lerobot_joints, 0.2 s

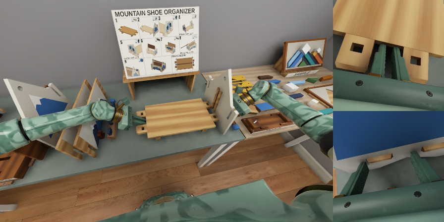R joints 35 61 -31 77 -101 100 -124, 460 -376 49, 0 70 -71, 100 -1 0, 76. L joints 79 38 -98 91 -71 39 -73, 495 42 46, 1 -76 -65, -100 -1 0, 12. Torso joints 285. Base. Camera 161 -15 534, 61 -12 -78, -19 -98 0
{"right_j1.pos": 35.4, "right_j2.pos": 60.8, "right_j3.pos": -30.5, "right_j4.pos": 76.7, "right_j5.pos": -101.1, "right_j6.pos": 99.9, "right_j7.pos": -123.6, "right_grip.pos": 69, "left_j1.pos": 79.1, "left_j2.pos": 38.2, "left_j3.pos": -98.5, "left_j4.pos": 91.3, "left_j5.pos": -71.3, "left_j6.pos": 39.0, "left_j7.pos": -73.0, "left_grip.pos": 11, "t1.pos": 285.2, "forward.pos": 0.0, "left.pos": 0.0, "turn_left.pos": 0.0}

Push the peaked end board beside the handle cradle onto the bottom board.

{"right_j1.pos": 34.3, "right_j2.pos": 59.3, "right_j3.pos": -30.3, "right_j4.pos": 79.3, "right_j5.pos": -100.6, "right_j6.pos": 98.3, "right_j7.pos": -120.9, "right_grip.pos": 69, "left_j1.pos": 78.8, "left_j2.pos": 37.0, "left_j3.pos": -98.3, "left_j4.pos": 91.3, "left_j5.pos": -71.1, "left_j6.pos": 37.9, "left_j7.pos": -72.1, "left_grip.pos": 11, "t1.pos": 285.1, "forward.pos": 0.0, "left.pos": 0.0, "turn_left.pos": 0.0}
